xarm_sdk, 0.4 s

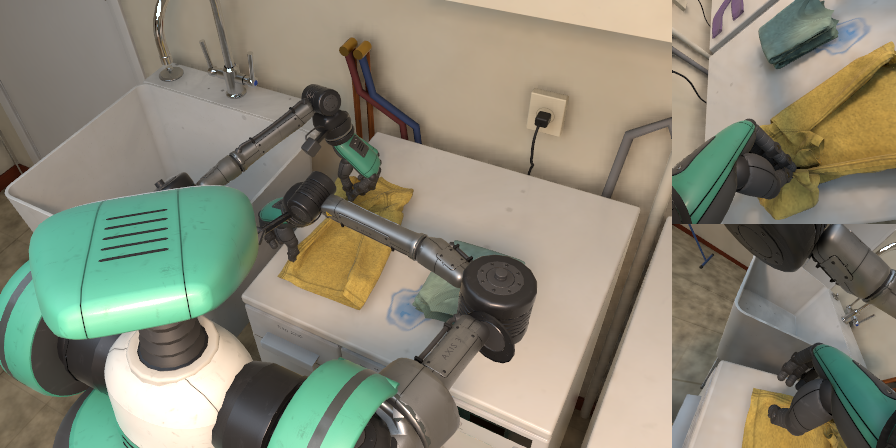R 429 150 931, 1 0 -100, 34 94 1, 33, tips 15 23 124, 21 71 125, 4 71 125, -13 72 122, -28 74 109. L 635 120 902, -6 26 -96, -21 94 26, 0, tips 13 -42 123, 21 -46 124, 2 -49 126, -13 -47 122, -28 -49 110. Base. Camera -197 -417 1831, 57 40 -71, 50 -86 -9
right.set_servo_cartesian([428.8, 149.6, 930.9, 179.7, 0.7, 160.0])
right.set_gripper_position(296)
right.move_thumb(14.8, 22.6, 124.4)
right.move_index(20.9, 71.1, 125.3)
right.move_middle(4.2, 71.1, 125.1)
right.move_ring(-12.7, 72.0, 121.5)
right.move_little(-27.5, 73.5, 109.2)
left.set_servo_cartesian([635.2, 119.8, 901.8, 164.8, -0.3, -167.6])
left.set_gripper_position(0)
left.move_thumb(12.6, -41.5, 123.0)
left.move_index(21.1, -46.2, 124.3)
left.move_middle(1.6, -49.2, 126.1)
left.move_ring(-12.7, -47.4, 121.9)
left.move_little(-28.0, -49.2, 109.5)
base.move(0.0, 0.0, 0.0)

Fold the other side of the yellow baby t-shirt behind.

right.set_servo_cartesian([436.0, 151.7, 921.4, 179.7, 0.7, 159.9])
right.set_gripper_position(339)
right.move_thumb(14.8, 19.6, 124.4)
right.move_index(20.9, 73.1, 125.3)
right.move_middle(4.2, 74.1, 125.1)
right.move_ring(-12.7, 74.0, 121.5)
right.move_little(-27.5, 76.5, 109.2)
left.set_servo_cartesian([635.2, 119.9, 901.7, 164.8, -0.2, -167.6])
left.move_thumb(19.1, -71.4, 107.2)
left.move_index(18.6, -29.6, 115.1)
left.move_middle(4.7, -38.2, 120.1)
left.move_ring(-12.7, -48.2, 121.8)
left.move_little(-27.6, -49.6, 109.5)
